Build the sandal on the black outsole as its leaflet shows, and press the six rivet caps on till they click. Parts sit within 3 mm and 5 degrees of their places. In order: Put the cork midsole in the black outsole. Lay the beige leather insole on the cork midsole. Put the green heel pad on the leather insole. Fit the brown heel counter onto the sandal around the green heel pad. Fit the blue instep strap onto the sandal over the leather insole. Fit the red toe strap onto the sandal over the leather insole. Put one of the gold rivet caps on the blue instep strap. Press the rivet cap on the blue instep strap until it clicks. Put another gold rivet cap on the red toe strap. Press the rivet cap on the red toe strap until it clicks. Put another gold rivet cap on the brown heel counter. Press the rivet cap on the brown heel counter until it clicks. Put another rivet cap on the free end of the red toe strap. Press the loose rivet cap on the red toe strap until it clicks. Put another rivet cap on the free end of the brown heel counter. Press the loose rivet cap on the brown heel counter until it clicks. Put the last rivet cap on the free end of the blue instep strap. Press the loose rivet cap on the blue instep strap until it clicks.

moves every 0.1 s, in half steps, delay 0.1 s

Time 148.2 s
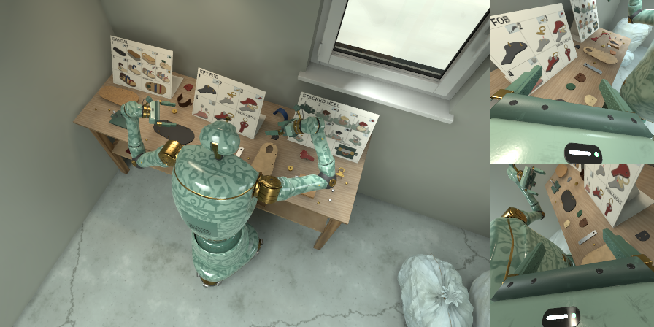C562 R530819468421552531555542572110e594848413 L407834502592538513509512401110e356877459

hold
L501498498
L506494500503502499500
L516484501508506494500e502496511
L527472503511510491500e502494518
R499498497 L535460502515514486500e504492527
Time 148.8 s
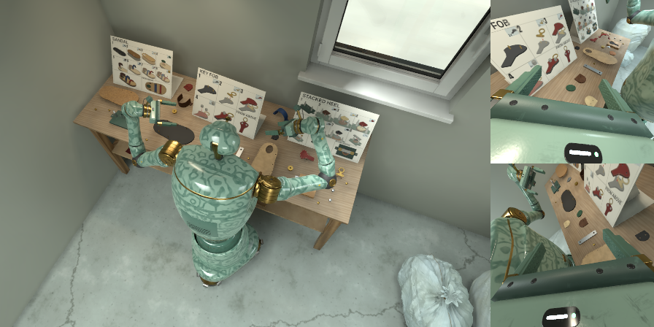C562 R530819468421552531555542572110e594848413 L409833502592536512508514401110e356877460

L546450501518518483500e505490534
L554438495520522477500e507486541
L559424488520524473500e508482545
L563412482519526469500e509478548
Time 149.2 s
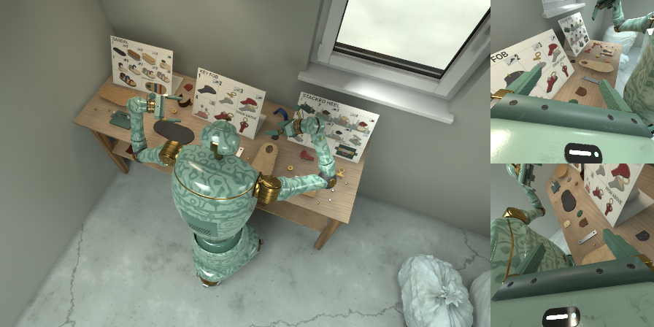C562 R530819468421552531555542572110e594848413 L420821502597522502496528404110e357873470

L565400471517528463500e510472550
L562390462512530460500e510470552
L555384457502530456500e510466552
L548380457494530456500e508460549
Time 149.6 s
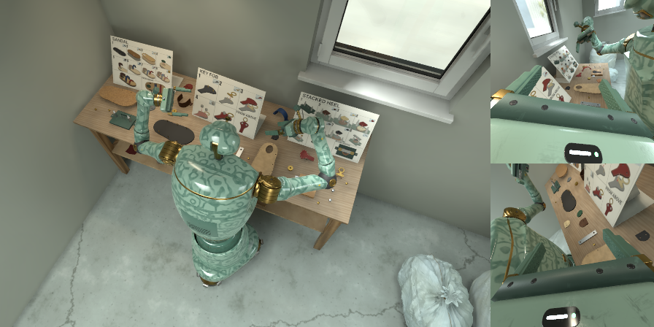C562 R530819468421552531555542572110e594848413 L432803496599502486486539409110e358868478

L540378459486528455500e510456546
L533378465479524457500e507452541
L529384478469522462500e504450537
L527392496459518467500e502448532
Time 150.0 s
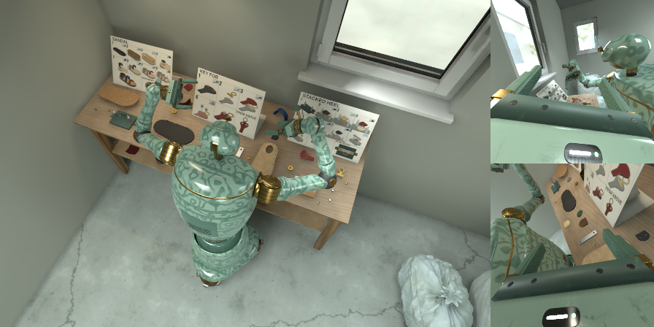C562 R530819468421552531555542572110e594848413 L441775487589468467479535409110e360854490

L525402515453512471500e500448525
L525416532447504476500e500450519
L528432548444498483500e494448513
L529450565443492489500e491448508
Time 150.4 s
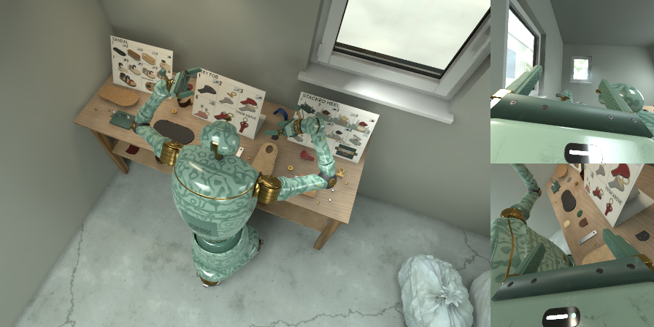C562 R530819468421552531555542572110e594848414 L446758490579444474476511404110e360846494

L527468577443486493500
L520486583444482496500
L516502584448480499500e487462494
L510514582451478502500e487470494
